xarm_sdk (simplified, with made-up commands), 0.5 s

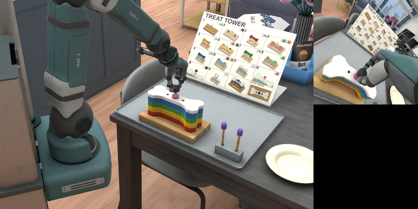R 448 199 168, 0 0 -100, 91 42 0, 15, tips 15 26 124, 16 67 126, 7 44 63. Base. Camera -29 -864 834, 30 79 -54, 94 -35 2
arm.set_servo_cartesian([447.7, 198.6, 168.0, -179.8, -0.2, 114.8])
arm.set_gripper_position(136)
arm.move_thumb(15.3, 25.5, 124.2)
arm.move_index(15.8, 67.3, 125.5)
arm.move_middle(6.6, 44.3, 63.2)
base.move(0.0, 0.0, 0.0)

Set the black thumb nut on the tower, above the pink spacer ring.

arm.set_servo_cartesian([447.7, 197.0, 162.0, -179.9, -0.3, 114.9])
arm.set_gripper_position(4)
arm.move_thumb(16.0, 34.7, 122.4)
arm.move_index(16.9, 57.5, 123.3)
arm.move_middle(6.6, 44.4, 63.1)
